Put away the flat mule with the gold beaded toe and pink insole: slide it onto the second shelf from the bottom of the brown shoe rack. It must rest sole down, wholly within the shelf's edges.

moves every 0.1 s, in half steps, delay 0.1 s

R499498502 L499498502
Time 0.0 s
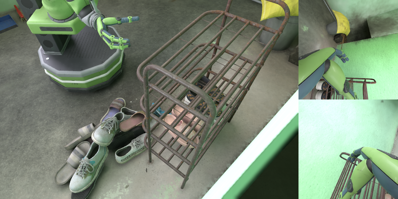C553 R482605407598496480480505402118t515472641i523610644m506610644e395524450 L519626550553483417419460457118t515527641i523390644m506390644e452540610

R498514503499498502500
R499540506497496508500
R496574510496492514500
R497598512496490518500
R496616514493488522500
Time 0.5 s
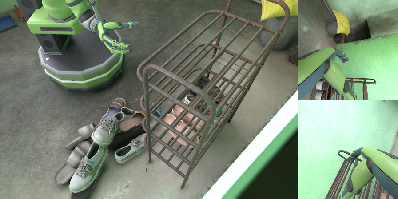C553 R482613408598500483483503402118t515472641i523610644m506610644e398527447 L520626550553483417419460457118t515527641i523390644m506390644e451540611

R496626514493488522500
R498630515492488524500
R496630514492488524500
R498630515492488524500
R498630515492486524500
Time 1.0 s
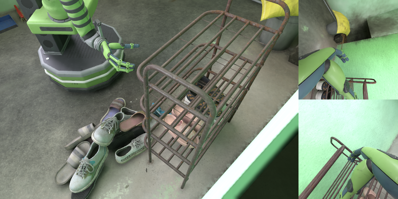C553 R481638411598514490491496401118t515472641i523610644m506610644e413543436 L520626550553484417419460457118t515527641i523390644m506390644e451540611

R498630515492486524500
R498630515492486524500
R498630515494488525500
R499630516494488525500
R498630515494488525500
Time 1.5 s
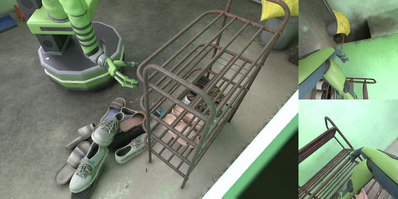C553 R481670415595533499503490401118t515472641i523610644m506610644e426564428 L520626550553484417419460457118t515527641i523390644m506390644e451540611

R498632515492488524500
R499632516492488524500
R499632516491488525500e546602505
R499630516493486526500
R499630516493486526500
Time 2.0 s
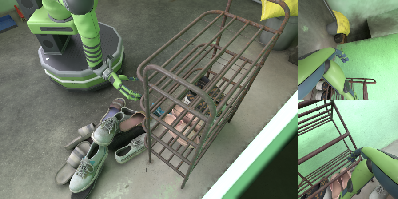C553 R480700418587549505514486402118t515472641i523610644m506610644e435586425 L520626550553483417419460457118t515527641i523390644m506390644e451540611

R500628514494488525500
R502630515492488524500
R502630515491488525500
R503630514491486525500e528592527
R503624511491488525500e526586530
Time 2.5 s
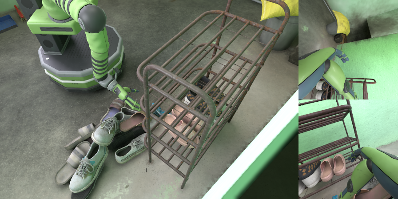C553 R480726421577562510525484404118t515472641i523610644m506610644e442606428 L520626550553484417419460457118t515527641i523390644m506390644e451540611

R505614508492488524500e520578529
R503596507494490520500e515566526
R502574504495492516500
R501548503495496511500
hold
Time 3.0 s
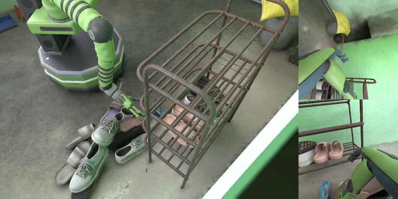C553 R480752423565575513536485408118t515472641i523610644m506610644e446623434 L520626550553484417419460457118t515527641i523390644m506390644e451540611

hold
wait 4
R499496502
R499494502
hold
R500496500
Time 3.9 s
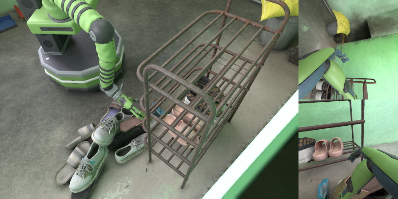C553 R480754423563576513537485408118t515472641i523610644m506610644e446625435 L520626550553483417419460457118t515527641i523390644m506390644e451540611

hold
hold
R502514501t500503501i500497500m500497500
R504532500502498501500t500504501m500499500
R508554503t500514505i499490502m500495501
R509562501t500503501i500499500m500499500
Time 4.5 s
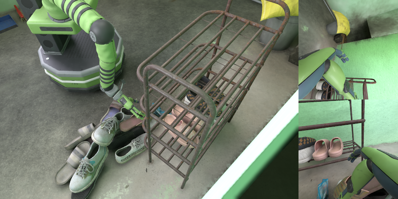C553 R481756423563576513537485408118t515475642i523608644m506609644e446627435 L520626550553483417419460457118t515527641i523390644m506390644e451540611

R506564501t500499500i500500499m500497500
R503556499
R500550500
R500544500
R497540501
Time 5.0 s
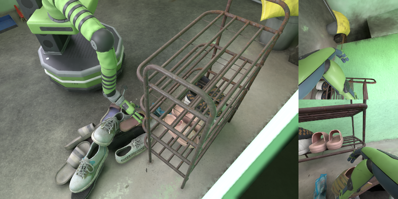C553 R482768424563577514538486409114t515477643i523606643m506606644e443639437 L520626550553483417419460457118t515527641i523390644m506390644e451540611

R498532499
R497522501
hold
hold
hold
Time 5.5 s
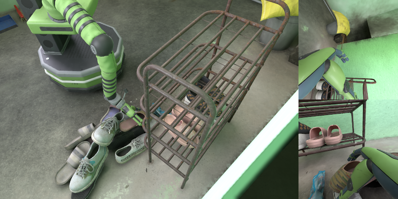C553 R482776424563577514538486409114t515477643i523606643m506605644e441645438 L520626550553483417419460457118t515527641i523390644m506390644e451540611

R500496500t500501501i500496501m500498500
Rt500504500i500494500m500495499
Ri500494500m500495500
Rt500504500i500495500m500495500
Rt500505499i500494500m500495500
Rt500504502i500494500m500495500
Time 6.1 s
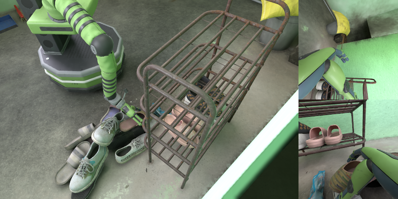C553 R482775424563577514538485409102t515482643i523598644m506600644e441645438 L520626550553483417419460457118t515527641i523390644m506390644e451540611

Rt500503502i500495500m500501500
Rt500506500i500495500m500502500
Ri500495500
Ri500495500
Rt499503503i500497500m500498500
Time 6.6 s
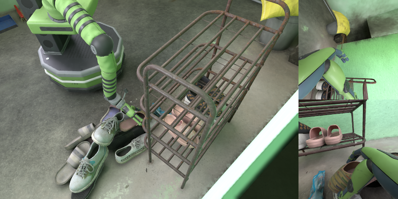C553 R482775424563577514538485409092t515489643i523591644m506599644e441645438 L520626550553483417419460457118t515527641i523390644m506390644e451540611

Rt500511503i500492500m500495500
Rt501521503i499487500m500492500
Rt501524501i499486499m500493500
Rt501524504i498483499
Rt500521503i498480498m500488499
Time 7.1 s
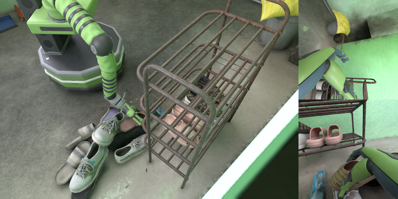C553 R482775424563577514538485409095t516489643i524595644m506602644e441645438 L520626550553483417419460457118t515527641i523390644m506390644e451540611

Rt500521504
Rm500488499
hold
Rt501520501m500493500
R499498502t501522502i499485499m500492500
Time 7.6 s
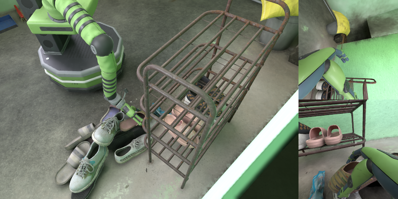C553 R482775423563577514538485409088t515490646i523589643m506596643e441645438 L520626550553483417419460457118t515527641i523390644m506390644e451540611

R504490505t501525506m500491499
R509480508t501524506i498479499m500487499
R517468515
R520458517
R519450519e528456508
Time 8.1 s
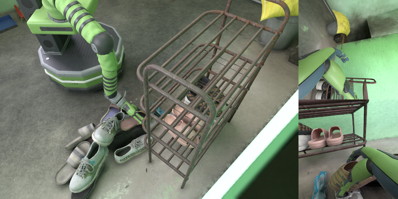C553 R483773425563577514538485409090t516492646i523593644m506600644e443643438 L520626550553483417419460457118t515527641i523390644m506390644e451540611

R520440517e529446506
R518428516
R516412512499500497500
R515392507501500491500
R512378500502500485500
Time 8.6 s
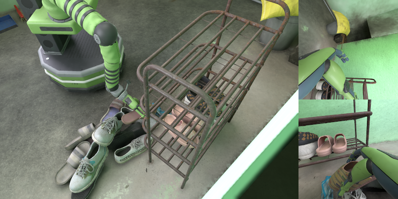C553 R487758429563576513537485408090t516491646i523593644m506600644e448631439 L520626550553483417419460457118t515527641i523390644m506390644e452540611

R511368490502500478500
R510366485504500472500
R509364482504500467500
R509364482504500467500e480424476 Le500500500
R508370484503500469500e481428481
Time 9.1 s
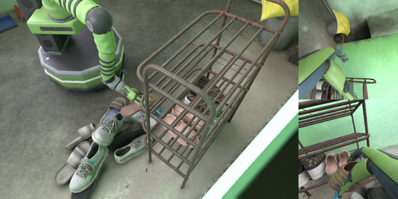C553 R490733427574565514534481408090t516492646i523593644m506600644e447612433 L520626550553483417419460457118t515527641i523390644m506390644e452540611

R510378485502500471500e484434488
R510392488502500475500e483440489
R511408490502500478500
R509428494502500485500
R507446497502500489500
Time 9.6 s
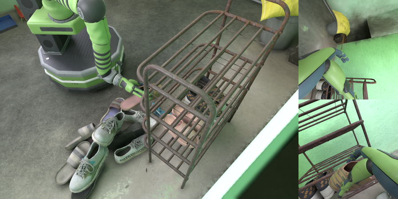C553 R493706423586548515530476407090t516492645i523593644m506600644e443597430 L520626550553483417419460457118t515527641i523390644m506390644e451540611

R503468499
hold
R500494500t500519503i498479498m501487499
hold
hold
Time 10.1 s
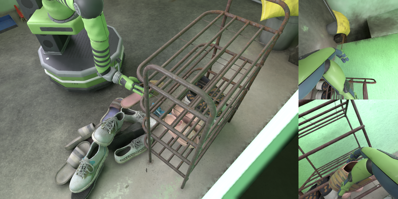C553 R494701423588545516529476407090t515491645i523592644m506600644e442592430 L520626550553483417419460457118t515527641i523390644m506390644e451540611

R517498496501498498500
R537498490504494498500
R563498483507490497500
R580498475508488498500
R595498470
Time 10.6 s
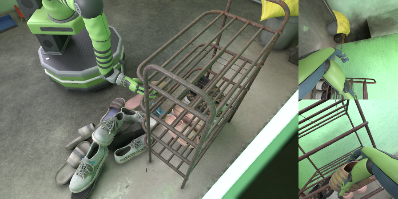C553 R501701421588543520532478408090t515491645i523592644m506600644e442592430 L520626550553483417419460457118t515527641i523390644m506390644e451540611

R603500463
R609500462502498501500
R610500460e525522520
R604500462
R597502466
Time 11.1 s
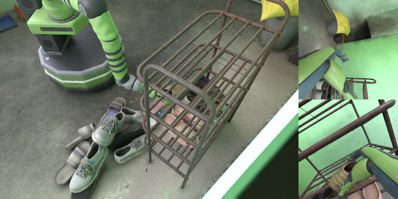C553 R523702414587543525536481408090t515491645i523593644m506600644e445594432 L520626550553483417419460457118t515527641i523390644m506390644e451540611

R580502470
R564504477
R545506481
R534510488
R527512491
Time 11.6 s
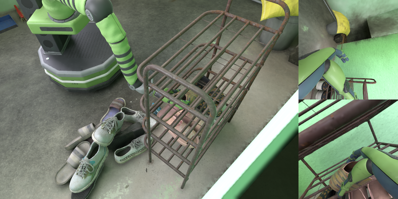C553 R538704408587543525535481408090t515491645i523593644m506600644e448600435 L520626550553483417419460457118t515527641i523390644m506390644e451540611

R521510492
R515508495
Rt502519503m500487499
hold
hold
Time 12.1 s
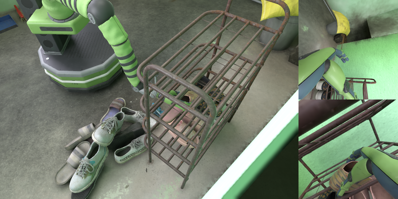C553 R542705407587543524535480408091t517491645i523593644m507600644e449604436 L519626550553483417419460457118t515527641i523390644m506390644e451540611

hold
R497504501t499510503i499490500m500494500
R497502501t499500500i500499500m500499500
Rt500498501i500501500m500501500
R496500500t500503500i500502500m500502500
R496498500t500499499i499502500m500502500
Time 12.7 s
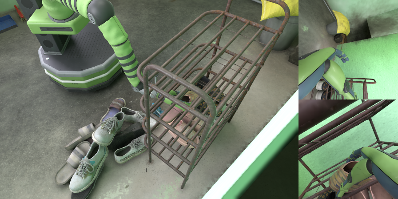C553 R542705407587543524535480408094t517489645i524594644m507601644e449604436 L520626550553483417419460457118t515527641i523390644m506390644e451540611

R492496497i499503500m500503500
R486492489t499488498i499511500m500509500
R475488480t499487498i499516500m499508500
R462484467t498486496i499512499
R447484457t499493497i500503499
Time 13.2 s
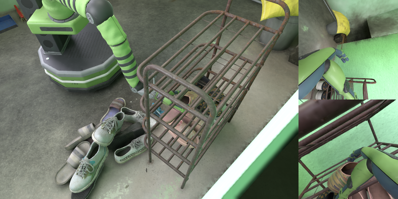C553 R540705405587543524535481408113t517480644i523606644m507610644e448603435 L520626550553483417419460457118t515527641i523390644m506390644e451540611

R430486454t499498499m500499500
R415488458i500498500e469480471
R402490490e471474475
R394494523e479470484
R390494551
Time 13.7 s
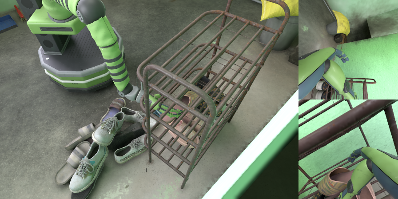C553 R523703397587543524535481408118t515474641i523609643m506610644e442599429 L520626550553483417419460457118t515527641i523390644m506390644e451540611

R391496561m500499500
R390496566
R391496568
R391496568
R396498567
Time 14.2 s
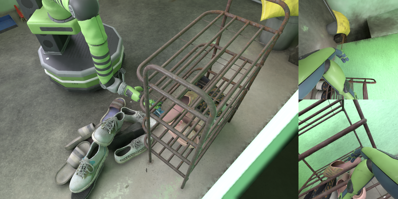C553 R500702410587543524535481408118t515474641i523609643m506609644e438593426 L520626550553483417419460457118t515527641i523390644m506390644e451540611

R407498557
R423498548
R442498537e496512495
R460498527
R476498516
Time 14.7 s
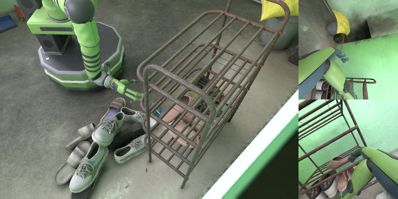C553 R483702421587543524535481408118t515474641i523609643m506609644e435593423 L520626550553483417419460457118t515527641i523390644m506390644e451540611

hold
hold
hold
hold
hold
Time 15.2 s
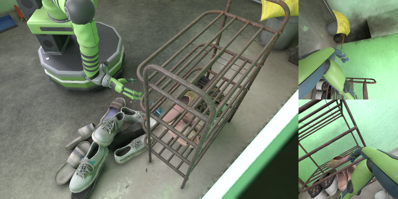C553 R481702422587543524535481408118t515474641i523609643m506609644e435594423 L520626550553483417419460457118t515527641i523390644m506390644e451540611

hold
hold
hold
hold
hold
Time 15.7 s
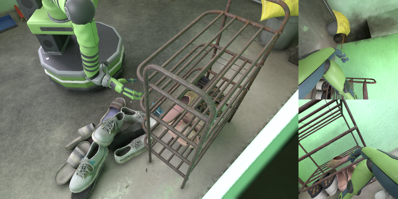C553 R481702422587543524535481408118t515474641i523609643m506609644e435594423 L520626550553483417419460457118t515527641i523390644m506390644e451540611

done
